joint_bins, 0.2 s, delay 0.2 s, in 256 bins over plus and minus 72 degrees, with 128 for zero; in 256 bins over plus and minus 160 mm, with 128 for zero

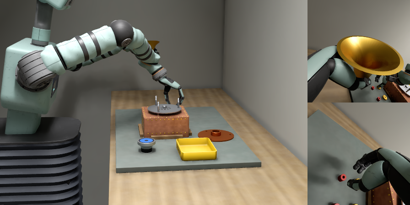R joints 127 16 -113 76 -115 78 -93, 577 61 917, 0 0 -100, 93 -36 0, 24, tips 13 21 105, 20 58 105, 6 58 105. L joints 17 75 13 106 140 -56 50, 498 304 1078, 0 -95 -31, -100 0 0, 28, tips 13 -19 104, 20 -58 105, 6 -59 105. Torso joints 186. Base. Camera 349 -1661 1363, 8 97 -25, 100 -9 -1

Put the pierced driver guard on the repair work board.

135 142 127 144 129 130 130 77 128 128 128 128 128 128 128 128 128 128 128 128 128 128 128 128 41 128 128 128 128 128 128 128 128 128 128 128 128 128
